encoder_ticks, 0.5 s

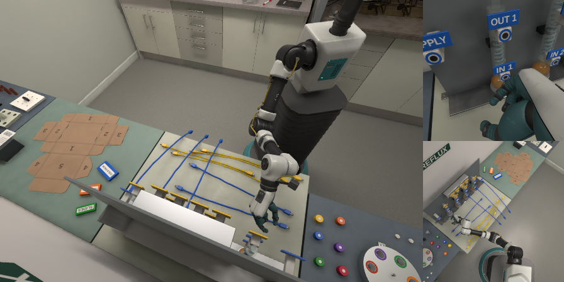R joints 29 24 93 3 -71 79, 620 -419 937, 58 28 -77, 41 -91 -2, 15, tips 15 26 124, 15 68 125, 6 43 74, -10 40 66, -21 39 60. Torso joints 313. Base. Camera 730 -621 1679, -57 6 -82, 15 99 -4
2375,2318,3110,2081,1239,2948,15,15,26,124,15,68,125,6,43,74,-10,40,66,-21,39,60,313,0,0,2048

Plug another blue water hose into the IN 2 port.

2377,2315,3110,2078,1238,2947,15,15,25,124,15,68,126,6,43,74,-10,41,66,-21,39,60,313,0,1,2048
